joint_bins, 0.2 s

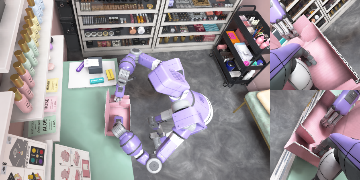R joints 102 54 -57 126 81 -95 -11, 435 -176 903, 6 -42 -90, 29 87 -39, 81, tips 15 -1 124, 21 95 126, 4 95 125, -13 95 122. L joints 85 36 -49 105 88 -82 -45, 469 50 837, 7 -3 -100, 17 99 -1, 73, tips 15 -2 124, 21 -87 126, 4 -94 125, -12 -95 122. Torso joints 320. Base. Camera 566 588 2180, -17 -51 -84, -98 18 8

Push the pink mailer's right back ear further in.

125 121 124 126 120 130 131 213 128 128 128 128 128 128 128 128 128 128 128 128 128 128 128 128 128 128 128 206 128 128 128 128 128 128 128 128 128 128 128 128 128 128 128 128
